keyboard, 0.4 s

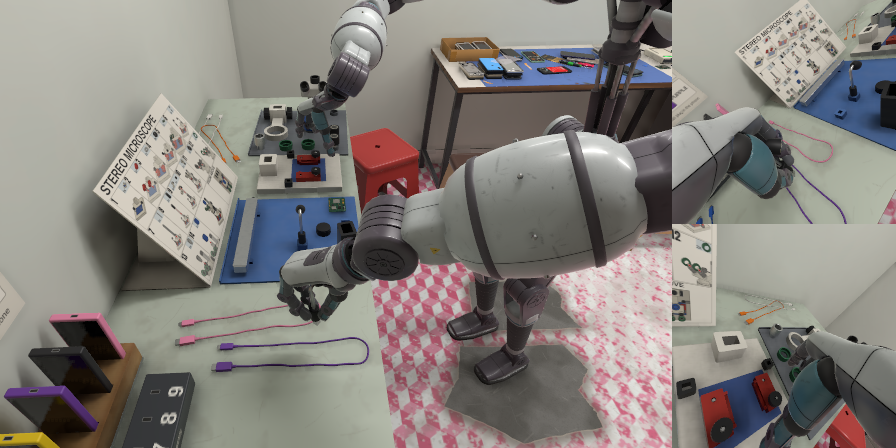R -66 589 1056, 0 100 0, -66 0 75, 84, tips 22 -13 152, 22 129 153, 8 55 95. L -38 565 434, 0 100 0, 94 0 -34, 5, tips 21 -44 152, 33 -68 154, 9 -71 154. Base. Camera 1478, 0 65 76, 100 1 0

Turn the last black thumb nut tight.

R> d2 r4 s8 q2 x5 thumb 0 9 2 index 0 -3 2 middle 1 1 -1 L> x5
